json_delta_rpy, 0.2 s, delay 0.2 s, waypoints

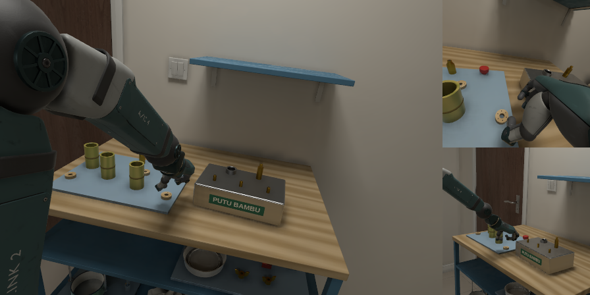R 570 165 61, 12 42 -90, 96 -27 0, 27, tips 16 18 107, 17 76 108, 6 44 74. Camera 39 -225 458, 84 39 -37, 46 -88 12

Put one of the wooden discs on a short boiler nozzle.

{"arm": {"position": {"x": 1.8, "y": 17.9, "z": -45.0}, "rotation": {"roll": 0.0, "pitch": 0.0, "yaw": 1.7}, "thumb": {"thumb_x": 0.2, "thumb_y": -0.3, "thumb_z": -0.7}, "index": {"index_x": -0.6, "index_y": 0.2, "index_z": -0.4}, "middle": {"middle_x": 0.0, "middle_y": 0.2, "middle_z": 0.0}}}
